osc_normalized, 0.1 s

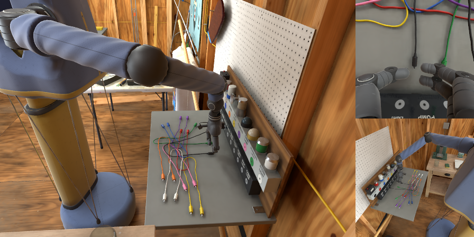R 822 -13 54, 5 3 -100, -31 95 1, 21, tips 0 -23 159, 15 21 160, -15 21 160. Base. Camera 874 -969 837, -21 81 -54, 97 26 1

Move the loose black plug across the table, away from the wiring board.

[-0.020, -0.007, -0.036, -0.003, 0.007, -0.007, 0.72, 0.000, 0.000, 0.000, 0.000, 0.000, 0.000, 0.000, 0.000, 0.000, 0.000, 0.000, 0.000]
